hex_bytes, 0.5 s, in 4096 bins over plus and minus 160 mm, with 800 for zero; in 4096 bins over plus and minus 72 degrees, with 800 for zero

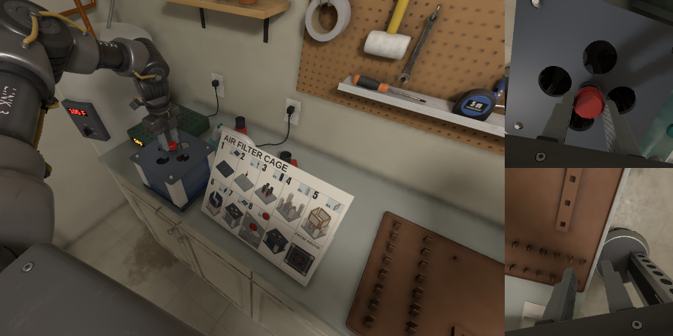R 476 391 21, 0 100 0, -9 0 -100, 30. L -275 507 609, 0 100 0, 51 0 86, 35. Base. Head 25 46. Camera 1588, 0 72 70, 100 0 0

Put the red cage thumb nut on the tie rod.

800800800800800800BA57FC80B8007F9806C0ECB6800800800800800
